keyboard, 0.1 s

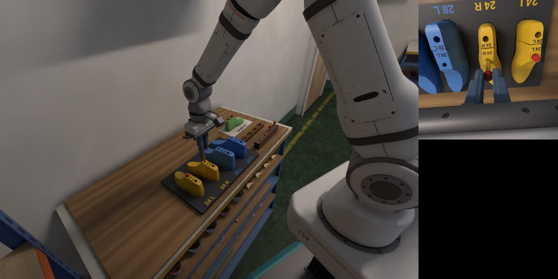R -56 429 547, -2 100 0, -65 -1 -76, 12. Base. Camera 589, -5 58 81, 100 8 0

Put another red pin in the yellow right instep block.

> f3 w1 x12
